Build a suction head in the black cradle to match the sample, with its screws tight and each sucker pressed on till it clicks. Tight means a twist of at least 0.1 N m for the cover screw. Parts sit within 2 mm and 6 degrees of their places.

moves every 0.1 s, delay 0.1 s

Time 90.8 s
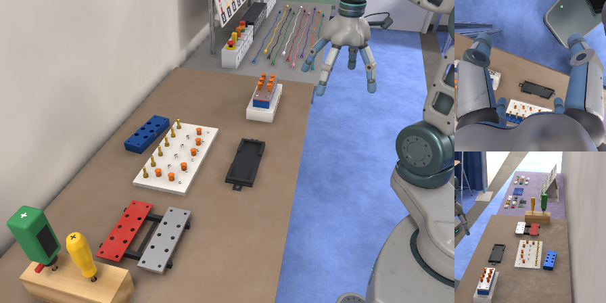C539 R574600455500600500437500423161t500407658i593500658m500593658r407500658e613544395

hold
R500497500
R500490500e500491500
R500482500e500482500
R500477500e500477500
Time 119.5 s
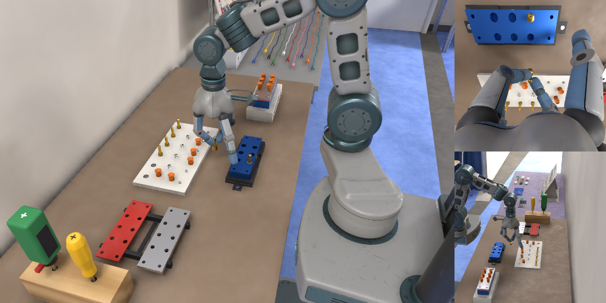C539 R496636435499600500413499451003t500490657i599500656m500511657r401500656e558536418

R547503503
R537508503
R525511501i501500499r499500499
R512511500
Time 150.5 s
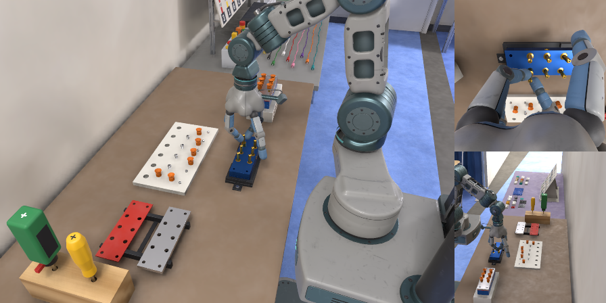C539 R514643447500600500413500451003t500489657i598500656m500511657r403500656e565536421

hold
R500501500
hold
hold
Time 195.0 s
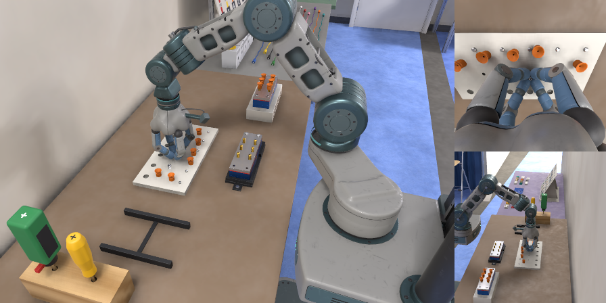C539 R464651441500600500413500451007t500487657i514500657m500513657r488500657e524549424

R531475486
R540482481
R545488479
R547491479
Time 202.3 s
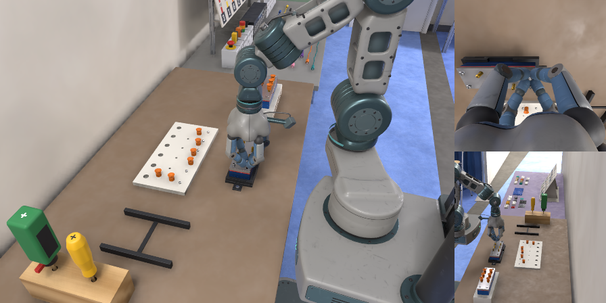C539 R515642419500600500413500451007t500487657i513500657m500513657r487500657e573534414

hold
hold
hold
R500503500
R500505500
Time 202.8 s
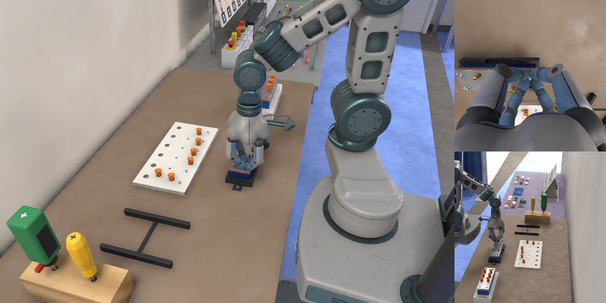C539 R515644419500600500413500451007t500487657i513500657m500513657r487500657e571534414

hold
hold
Rt500503499i496500498m500496498r504500498
Rt500501499i499500499m500499499r501500499
Rt500499500i501500500m500501500r499500500
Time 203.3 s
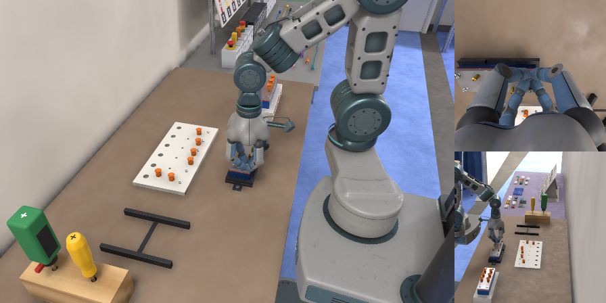C539 R515645419500600500413500451007t500487657i513500657m500512657r487500657e570534414

Rt500496500i503500500m500503500r497500500
Rt500496500i505500500m500504500r496500500
Rt500496500i504500500m500504500r496500500
hold
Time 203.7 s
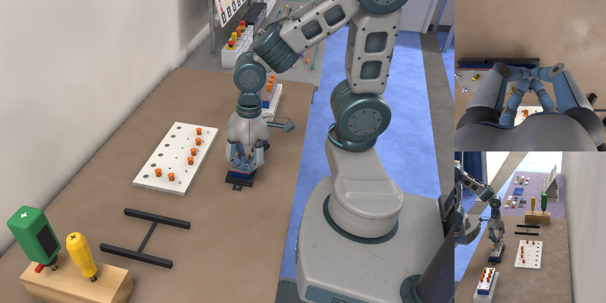C539 R515645419500600500413500451011t500484657i515500657m500514656r485500656e570534414

Rm500503500r497500500
R500499500t500498501m500503501r497500501
R500492500
R500484500r499500501
R500482500i501500500
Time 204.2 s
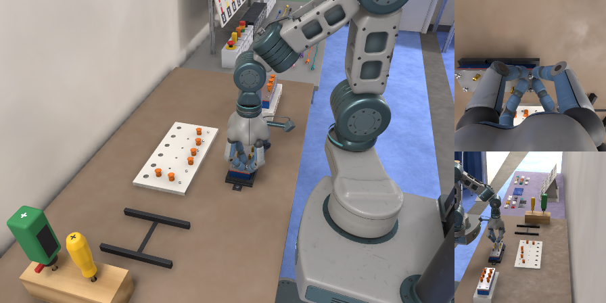C539 R515643419500600500413500451018t500481657i518500657m500518657r481500657e573534414

R500485500
R499491500i502500501
Rm500501501
R500500500
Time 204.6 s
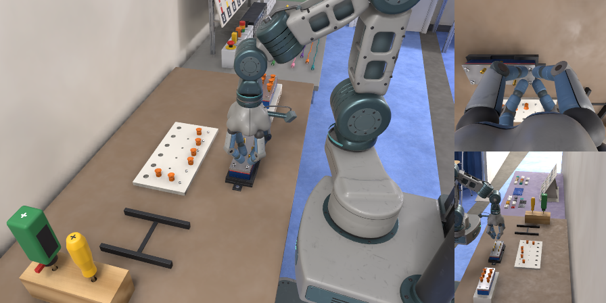C539 R515637419500600500413500451019t500481657i519500657m500518657r481500657e575533414

hold
hold
R488495491499497501500t500488500i512500500m500512500r488500500
R476489481498495502500t500481500i519500500m500519500r481500500
R466484473498492503500i517500500
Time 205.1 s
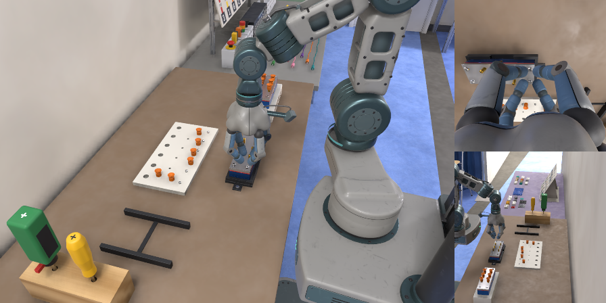C539 R512636417499600499414499449030t500475657i524500658m500524658r476500657e573533414

R462482468498491504500
R459481466498490504500
R458481466499490504500
R458480467499490504500
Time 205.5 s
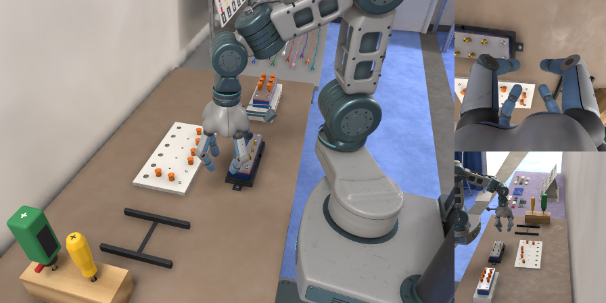C539 R498629405495600497421494440057t500462657i538500658m500538658r463500657e566534413

R459480467498490504500
R459481467498490504500
R459481467498491505500e471506492
R459481466499491505500
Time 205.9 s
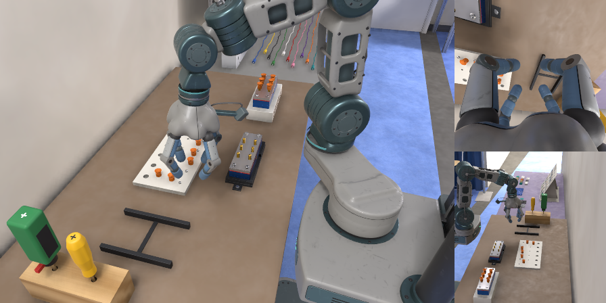C539 R480621391491599494431489429058t500462657i538500658m500538658r462500657e553534410

R460480467499490505500
R458481466499490505500
R459481467499491505500
R460480467499491506500
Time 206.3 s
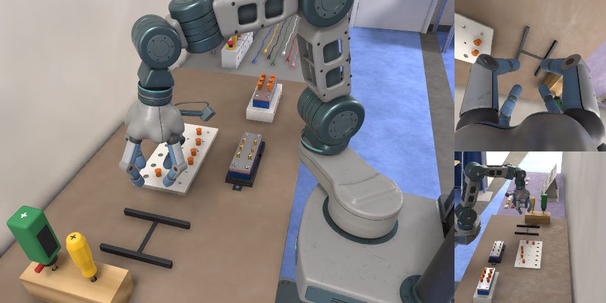C539 R463612376486599491442484420058t500462657i538500658m500538658r462500657e539537405

R459480467499490506500
R459481467499490505500
R459481467500491506500
R459481466500491506500
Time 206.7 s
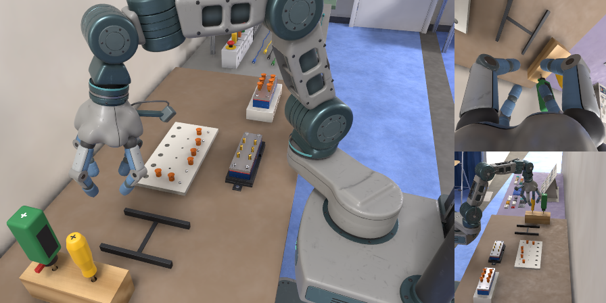C539 R445604362481597487455480413058t500462657i538500658m500538658r462500657e525540398

R459481466500491506500
R460484469500491505500
R465487472500492505500
R473493478500494504500
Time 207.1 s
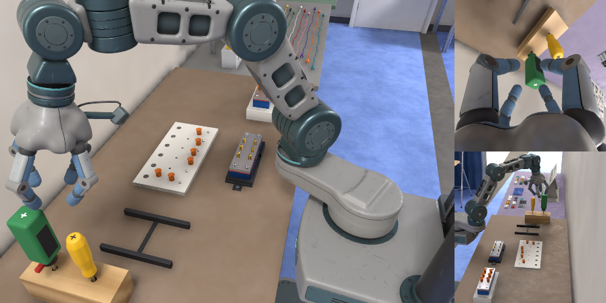C539 R426595347475596484471477407058t500462657i538500658m500538658r462500657e505546385

R482499485500496504500
R491502494
R497501499
hold
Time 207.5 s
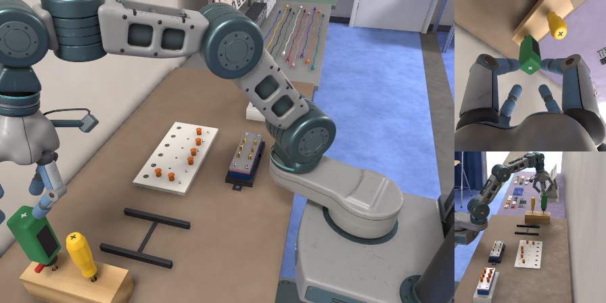C539 R420595341473595483476477406058t500462657i538500658m500538658r462500657e502548382

hold
hold
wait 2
R500499501
hold
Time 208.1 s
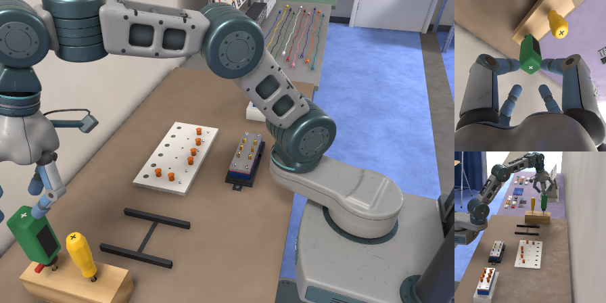C539 R420595341472594483476476406058t500462657i538500658m500538658r462500657e502548382

hold
hold
R500515499e500506502
R500529498
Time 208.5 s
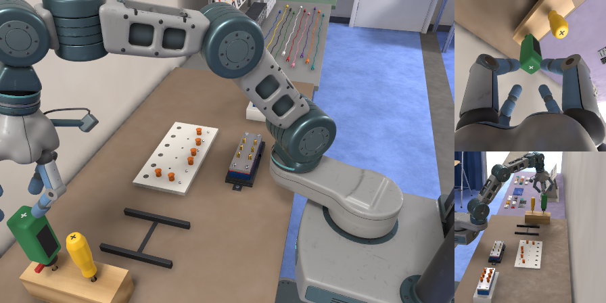C539 R420595342472594483476476406058t500462657i538500658m500538658r462500657e502548382

R500534499
R500531499
R501524500
R501515501
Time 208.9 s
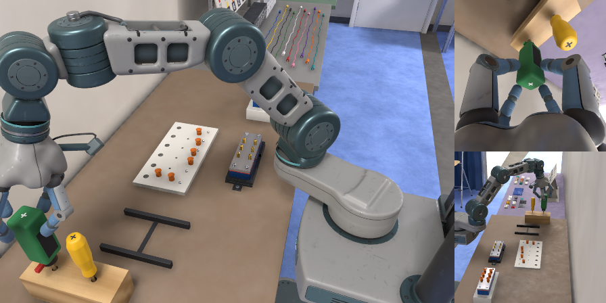C539 R420609341472595483476476406058t500462657i538500658m500538658r462500657e503551383

R500507500
R500503500
hold
hold
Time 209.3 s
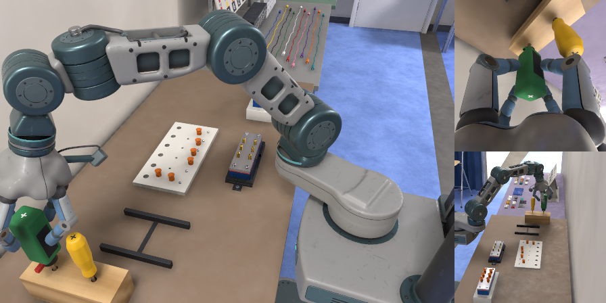C539 R420612341472594483476476406058t500462657i538500658m500538658r462500657e503551383

hold
Rt500505500i495500500m500494500r505500500
hold
Ri495500500m500494500
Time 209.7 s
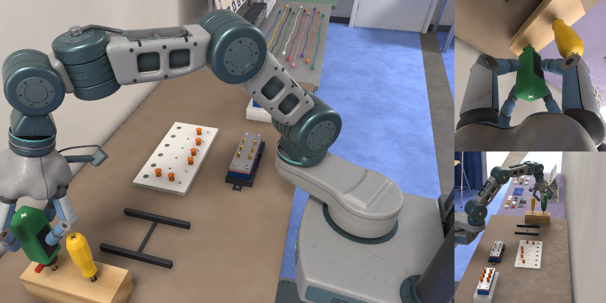C539 R420612341472594483476476406051t500465657i535500658m500535658r465500657e503551383

Rt500505500i495500500m500494500r505500500
Rt500505500i495500500m500494500r505500500
Ri495500500m500494500r505500500
Rt500500501i495500500m500497500r505500500
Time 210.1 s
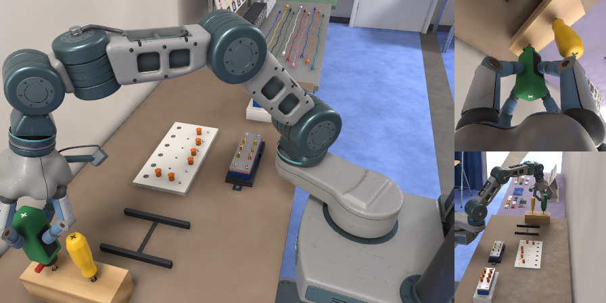C539 R420612341472594483476476406042t500470658i531500658m500530658r469500657e503551383

Rt500505498i492500497m500491496r507500497
Rt500517493i475500488m500474487r524500489
Rt500527486i461500476m500460475r538500477
R500498500t500530483i457500471m500456470r542500472
R500494500t500529484i458500472m500457471
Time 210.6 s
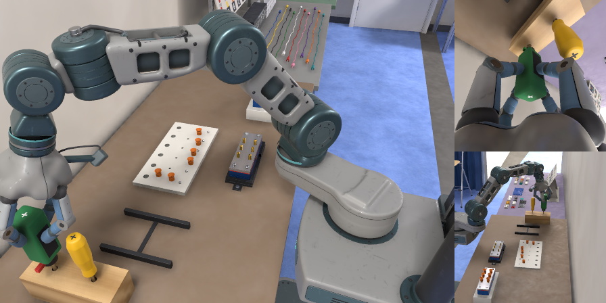C539 R420612341472595483476476406037t500472657i528500657m500527657r472500657e503551383

R499486499r541500473
R500477500
R500471500
R500467500
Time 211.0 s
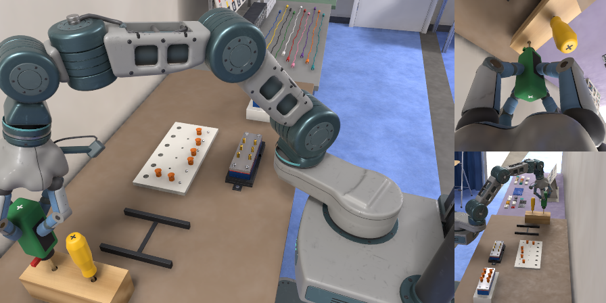C539 R420606341472595483476476406036t500472656i528500657m500527657r472500657e503550383

R500469500
R500475500
R500484500
R500493500
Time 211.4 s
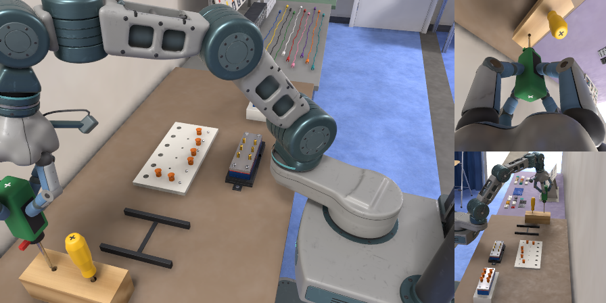C539 R420594341472595483476476406036t500472656i528500657m500527657r473500657e502548382

R500498500
hold
hold
R507489506500502499500
R515480513500504499500
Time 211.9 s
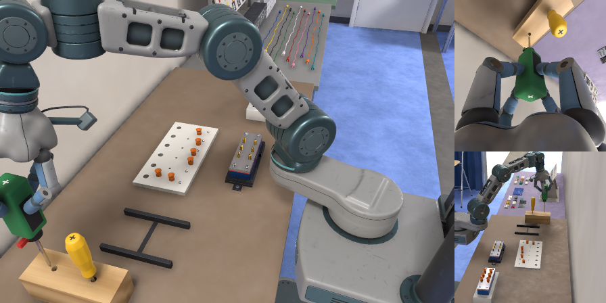C539 R420594341472594483476476406036t500472656i528500657m500527657r473500657e501548382

R526482524500506500500
R536491533500507499500
R542497537500508499500
R542499537500508499500
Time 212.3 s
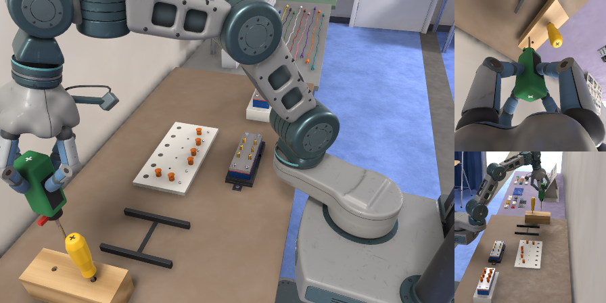C539 R429588350472595485468476408036t500472656i528500657m500527657r473500657e512543388

R541501536500508499500
R541501537500508498500
R541501537500508498500
R541501537500508499500
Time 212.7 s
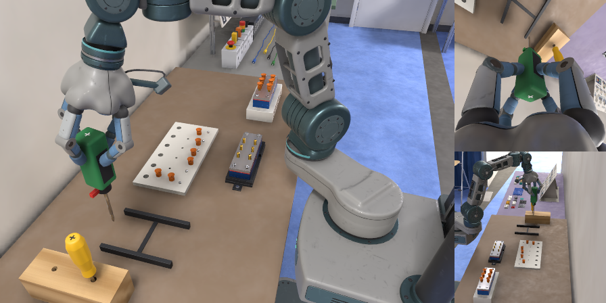C539 R449589368471595489456476413036t500472656i528500657m500527657r473500657e537536402

R541501537501508499500
R541501537501508498500
R540501537500508498500
R540501537500508499500
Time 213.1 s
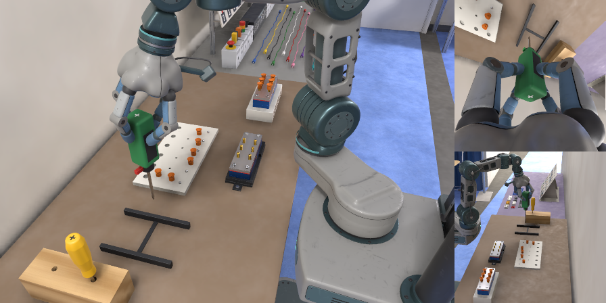C539 R464590382470595492447477418036t500472656i528500657m500527657r473500657e551534409

R541501537500508499500
R541501537500508499500
R540501537500508499500
R540502537500508499500
